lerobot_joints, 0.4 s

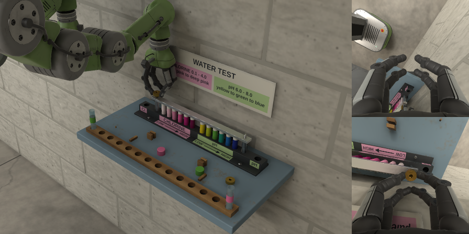R joints -18 48 9 37 141 117 56, 649 -19 96, 0 0 -100, -21 98 0, 18, tips 18 -15 147, 18 18 147, -18 7 143, -18 -4 143. L joints 6 -9 69 55 115 154 -41, 510 244 156, 0 0 -100, 87 50 0, 16, tips 18 16 146, 18 -16 147, -18 -16 147, -18 16 147. Torso joints 793. Base. Camera -230 -861 770, 63 56 -54, 66 -75 1
{"right_j1.pos": -17.5, "right_j2.pos": 48.4, "right_j3.pos": 9.3, "right_j4.pos": 37.2, "right_j5.pos": 140.8, "right_j6.pos": 116.6, "right_j7.pos": 56.4, "right_grip.pos": 14, "right_thumb_x.pos": 17.9, "right_thumb_y.pos": -15.2, "right_thumb_z.pos": 146.8, "right_index_x.pos": 18.4, "right_index_y.pos": 18.4, "right_index_z.pos": 146.8, "right_middle_x.pos": -18.4, "right_middle_y.pos": 6.9, "right_middle_z.pos": 143.1, "right_ring_x.pos": -18.4, "right_ring_y.pos": -3.9, "right_ring_z.pos": 142.7, "left_j1.pos": 6.0, "left_j2.pos": -8.9, "left_j3.pos": 69.2, "left_j4.pos": 54.9, "left_j5.pos": 114.7, "left_j6.pos": 154.0, "left_j7.pos": -41.2, "left_grip.pos": 13, "left_thumb_x.pos": 18.4, "left_thumb_y.pos": 15.8, "left_thumb_z.pos": 146.4, "left_index_x.pos": 18.4, "left_index_y.pos": -16.2, "left_index_z.pos": 146.6, "left_middle_x.pos": -18.4, "left_middle_y.pos": -15.9, "left_middle_z.pos": 146.6, "left_ring_x.pos": -18.4, "left_ring_y.pos": 16.1, "left_ring_z.pos": 146.9, "t1.pos": 793.3, "forward.pos": 0.0, "left.pos": 0.0, "turn_left.pos": 0.0}

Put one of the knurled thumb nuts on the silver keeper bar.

{"right_j1.pos": -16.3, "right_j2.pos": 45.8, "right_j3.pos": 7.8, "right_j4.pos": 44.4, "right_j5.pos": 138.4, "right_j6.pos": 121.1, "right_j7.pos": 106.6, "right_grip.pos": 2, "right_thumb_x.pos": 18.1, "right_thumb_y.pos": 3.2, "right_thumb_z.pos": 138.3, "right_index_x.pos": 18.4, "right_index_y.pos": -8.6, "right_index_z.pos": 134.8, "right_middle_x.pos": -18.4, "right_middle_y.pos": -7.1, "right_middle_z.pos": 136.0, "right_ring_x.pos": -18.4, "right_ring_y.pos": 9.2, "right_ring_z.pos": 135.6, "left_j1.pos": 6.0, "left_j2.pos": -8.9, "left_j3.pos": 69.2, "left_j4.pos": 54.8, "left_j5.pos": 114.7, "left_j6.pos": 154.0, "left_j7.pos": -41.2, "left_grip.pos": 13, "left_thumb_x.pos": 18.4, "left_thumb_y.pos": 16.7, "left_thumb_z.pos": 146.5, "left_index_x.pos": 18.4, "left_index_y.pos": -16.2, "left_index_z.pos": 146.7, "left_middle_x.pos": -18.4, "left_middle_y.pos": -15.8, "left_middle_z.pos": 146.6, "left_ring_x.pos": -18.4, "left_ring_y.pos": 16.9, "left_ring_z.pos": 146.6, "t1.pos": 793.3, "forward.pos": 0.0, "left.pos": 0.1, "turn_left.pos": 0.0}
